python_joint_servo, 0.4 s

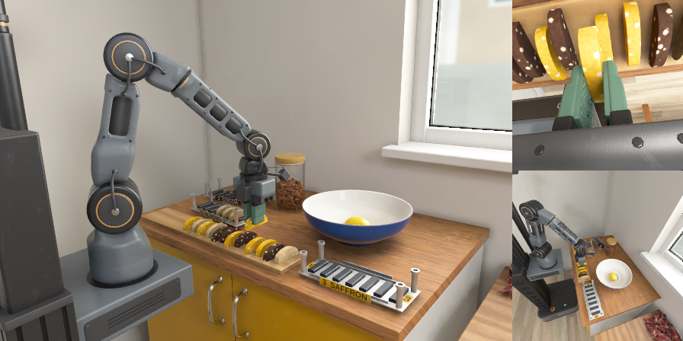R joints 30 4 129 0 47 -30, 344 -160 996, -1 1 -100, -1 -100 -1, 14. Torso joints 518. Base. Camera -378 -805 1362, 73 64 -24, 65 -76 -3
arm.servo_j([0.517, 0.078, 2.256, 0.008, 0.822, -0.515])
arm.gripper.move(0.014)
torso.move(0.518)
base.move(0.000, 0.000, 0.000)

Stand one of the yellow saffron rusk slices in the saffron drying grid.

arm.servo_j([0.749, 0.247, 2.035, -0.011, 0.867, -0.727])
arm.gripper.move(0.012)
